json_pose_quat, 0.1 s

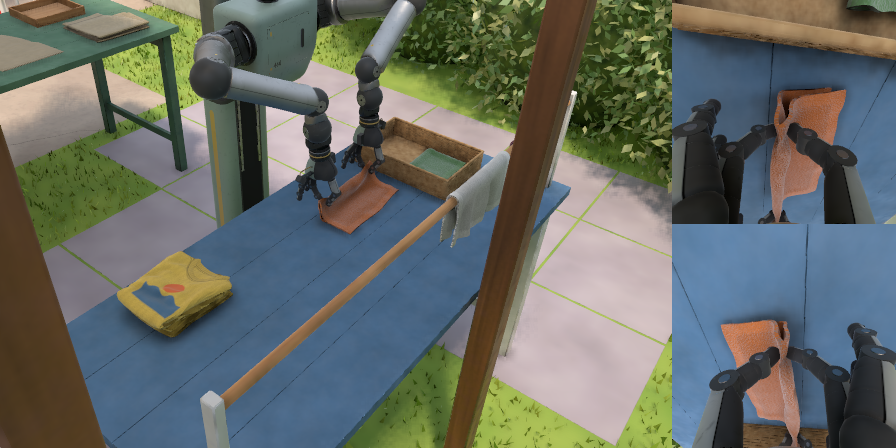R 468 -244 845, 9 6 -99, -100 1 -9, 4, tips 0 -13 143, 23 78 145, 0 9 145, -23 87 141. L 467 -21 843, 9 -5 -99, 100 1 9, 3, tips 0 12 143, 23 -77 145, 0 -9 145, -23 -77 145. Base. Camera 1360 -1441 1908, -46 65 -61, 80 60 3
{"right": {"position": [0.468, -0.244, 0.845], "rotation": [0.053, -0.704, 0.708, -0.012], "gripper": 0.004, "thumb": [0.000, -0.013, 0.143], "index": [0.023, 0.078, 0.145], "middle": [0.000, 0.009, 0.145], "ring": [-0.023, 0.087, 0.141]}, "left": {"position": [0.467, -0.021, 0.843], "rotation": [0.050, 0.705, 0.708, 0.011], "gripper": 0.003, "thumb": [0.000, 0.012, 0.143], "index": [0.023, -0.077, 0.145], "middle": [0.000, -0.009, 0.145], "ring": [-0.023, -0.077, 0.145]}, "base": [0.000, 0.000, 0.000]}

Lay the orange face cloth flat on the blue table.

{"right": {"position": [0.456, -0.244, 0.833], "rotation": [0.050, -0.704, 0.708, -0.008], "gripper": 0.000, "thumb": [0.000, -0.009, 0.142], "middle": [0.000, 0.001, 0.141]}, "left": {"position": [0.454, -0.021, 0.831], "rotation": [0.045, 0.707, 0.706, 0.007], "gripper": 0.001, "thumb": [0.000, 0.006, 0.141], "index": [0.023, -0.077, 0.146], "middle": [0.000, -0.001, 0.142]}}
